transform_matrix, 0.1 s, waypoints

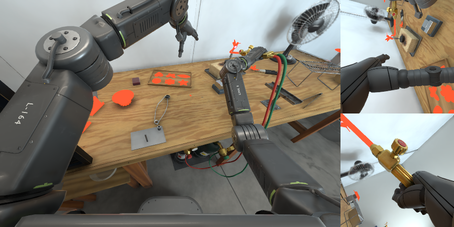R 691 -444 1000, 15 -92 -36, 49 -25 84, 0, tips 20 54 91, 17 37 54, 4 34 54, -9 31 49, -18 30 46. L 708 -44 1063, 53 29 -80, -49 87 -1, 81, tips 89 15 58, 23 -120 82, 4 -129 86, -15 -122 82, -33 -103 72. Base. Head 0 49. Camera 134 -2 1240, 66 0 -75, 0 -100 0
right matrix: 0.858 0.489 0.155 0.691 0.306 -0.246 -0.920 -0.444 -0.412 0.837 -0.361 1.000; gripper: 0.000; thumb: 0.020 0.054 0.091; index: 0.017 0.037 0.054; middle: 0.004 0.034 0.054; ring: -0.009 0.031 0.049; little: -0.018 0.030 0.046
left matrix: -0.693 -0.493 0.525 0.708 -0.398 0.870 0.292 -0.044 -0.601 -0.006 -0.799 1.063; gripper: 0.081; thumb: 0.089 0.015 0.058; index: 0.023 -0.120 0.082; middle: 0.004 -0.129 0.086; ring: -0.015 -0.122 0.082; little: -0.033 -0.103 0.072
base: 0.000 0.000 0.000
head: 0.001 0.849

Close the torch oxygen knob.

right matrix: 0.859 0.490 0.151 0.691 0.306 -0.254 -0.917 -0.443 -0.411 0.834 -0.368 1.002; thumb: 0.020 0.064 0.083; index: 0.017 0.037 0.052; middle: 0.004 0.035 0.054; ring: -0.009 0.035 0.047; little: -0.017 0.032 0.044
left matrix: -0.695 -0.491 0.526 0.708 -0.395 0.871 0.292 -0.044 -0.601 -0.004 -0.799 1.063; little: -0.034 -0.101 0.073
